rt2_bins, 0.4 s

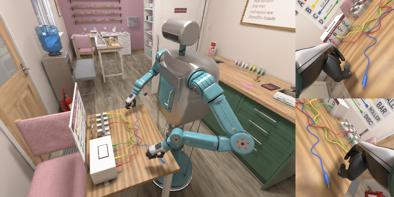R 319 -247 877, 1 -2 -100, 95 32 1, 9, tips 17 30 106, 18 64 108, 6 44 74. L 303 273 878, 1 1 -100, -96 27 -1, 9, tips 18 -30 106, 18 -65 108, 7 -44 74. Base. Camera 518 741 1640, -28 -79 -55, -94 33 0

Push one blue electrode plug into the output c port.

0 102 110 126 129 128 84 232 128 128 128 128 128 128 128 128 128 99 133 126 127 129 175 232 128 128 128 128 128 128 128 128 128 128 128 128
